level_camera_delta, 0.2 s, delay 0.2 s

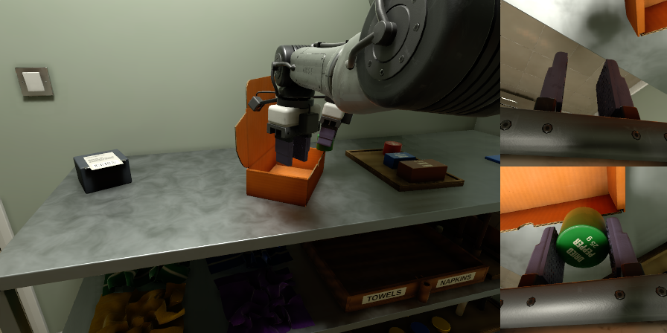R 217 226 781, -16 98 7, 40 -1 92, 45. L 86 196 549, 0 100 0, 80 0 59, 33. Base. Camera 347, 0 37 93, 100 0 0

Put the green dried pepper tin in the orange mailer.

R431500445499500500497 L500500500 B500500500
